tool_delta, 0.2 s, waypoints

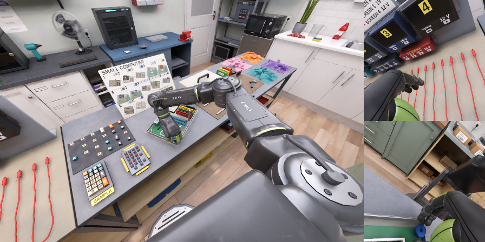R -36 534 361, 0 100 0, 61 0 -80, 28, tips 15 25 124, 24 68 125, 6 68 125, -10 41 64, -22 39 57. L -567 353 -12, 1 100 0, 89 -1 -46, 96, tips 15 12 123, 21 -106 124, 4 -106 125, -13 -107 122, -28 -104 102. Base. Head -28 48. Camera 572, 0 74 67, 100 0 0

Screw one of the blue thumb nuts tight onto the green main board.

R501501500500500447499t500501500i500500500m500501500r500500502l500500502 L500500500500500500500 B500500500
